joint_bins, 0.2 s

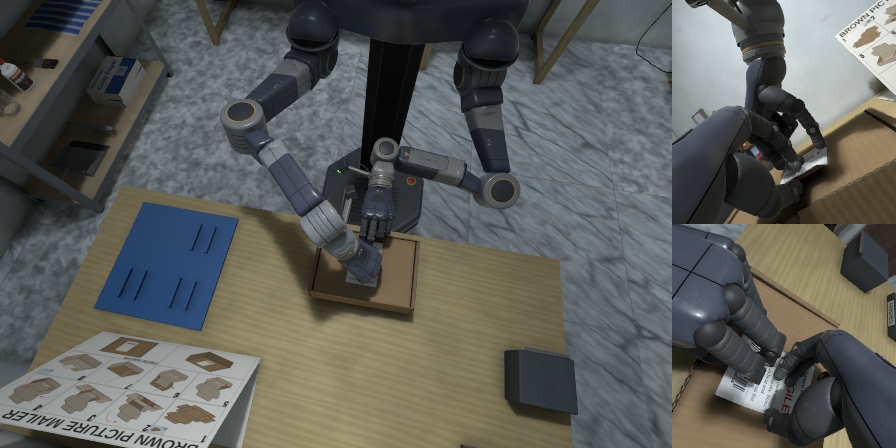R joints 14 97 -89 56 111 -74 -40, 574 -14 894, -2 -19 -98, 17 97 -19, 30, tips 15 24 124, 23 69 125, 6 70 125, -10 41 66, -21 39 60. L joints 17 62 -96 111 -24 -96 86, 519 -2 901, 74 1 -67, -67 -1 -74, 17, tips 15 -29 124, 24 -61 125, 6 -61 125, -10 -41 62, -22 -39 56. Torso joints 442. Base. Camera 795 -12 1668, -38 -9 -92, -18 98 -2

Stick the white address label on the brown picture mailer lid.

128 128 128 128 128 128 128 90 128 128 128 129 128 128 128 128 128 128 128 128 128 128 128 128 128 128 128 128 128 128 50 128 129 128 128 126 128 128 127 128 128 128 129 128 128 129 128 128 128 128
